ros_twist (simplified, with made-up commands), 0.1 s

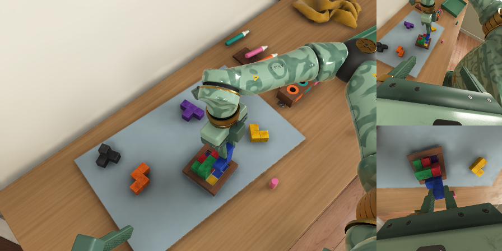R 400 -293 137, -17 1 -99, -9 -100 0, 24. L 357 20 347, -12 -73 -67, -99 7 11, 110. Base. Camera 266 57 848, 30 -42 -86, -83 -55 -2

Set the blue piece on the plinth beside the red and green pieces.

right_twist: {linear: {x: -0.005, y: -0.001, z: -0.056}, angular: {x: 0.00, y: 0.00, z: 0.00}}
right_gripper: {position: 0.022}
left_twist: {linear: {x: 0.000, y: 0.000, z: 0.000}, angular: {x: 0.00, y: 0.00, z: 0.00}}
left_gripper: {position: 0.110}
cmd_vel: {linear: {x: 0.000, y: 0.000}, angular: {z: 0.00}}
